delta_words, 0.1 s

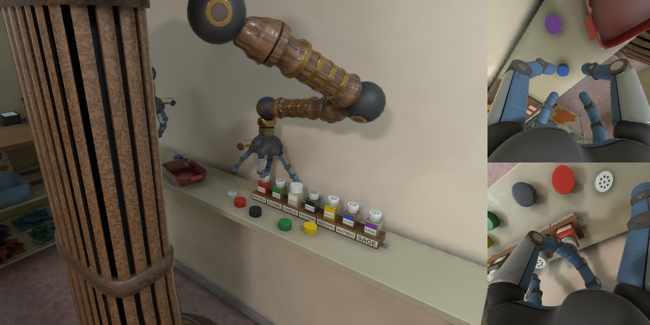R 90 568 1216, 0 100 2, 37 -2 93, 0, tips 0 -6 156, 134 0 167, 0 7 157, -129 0 171. L -444 496 1569, 1 100 0, 77 0 -64, 75, tips 0 47 179, 47 0 179, 0 -47 179, -47 0 179. Base. Camera 1531, 0 39 92, 100 -1 0

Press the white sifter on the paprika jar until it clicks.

R down 5 near 1 tipnear 1t500498499i504500497m500494493r493500496 L right 1 away 1 tipaway 0t500500500i500500500m500500500r500500500 B500500500
